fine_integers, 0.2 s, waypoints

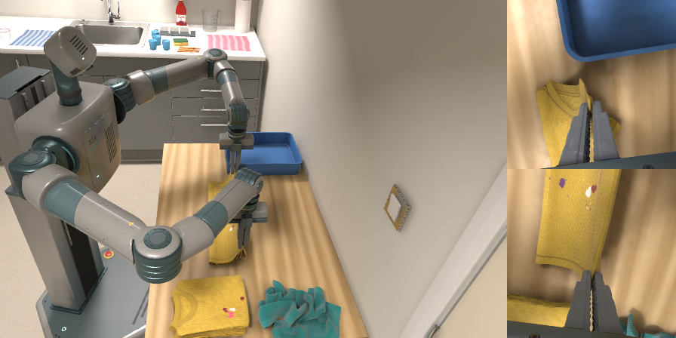R 618 -107 872, 0 0 -100, 96 28 0, 4. L 517 268 872, 0 0 -100, 96 28 0, 6. Base. Camera 704 -914 1798, -7 79 -61, 98 16 8
61821,-10686,87167,18829,25114,-13,417,51654,26843,87167,-18786,-25125,-31,557,0,0,0

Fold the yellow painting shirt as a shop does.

62266,-10532,87223,18841,25110,-9,368,52102,26952,87208,-18780,-25122,-31,439,2,0,0
